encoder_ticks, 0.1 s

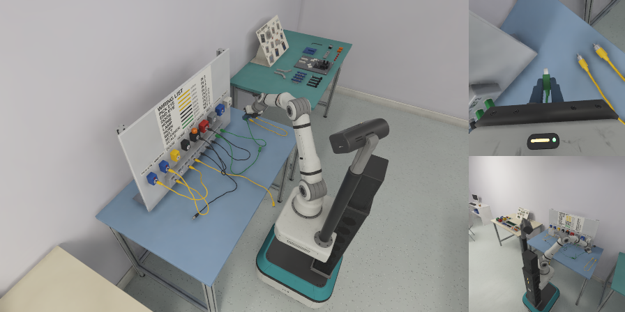R joints 39 32 90 37 35 -25, 633 -365 89, 56 -1 -83, -54 -77 -36, 14. Torso joints 349. Base. Camera -20 948 1254, 34 -60 -72, -87 -49 0
2492,2409,3077,2466,2450,1763,14,349,0,0,2048

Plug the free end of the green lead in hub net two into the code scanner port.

2533,2419,3062,2675,2625,1592,0,349,0,0,2048
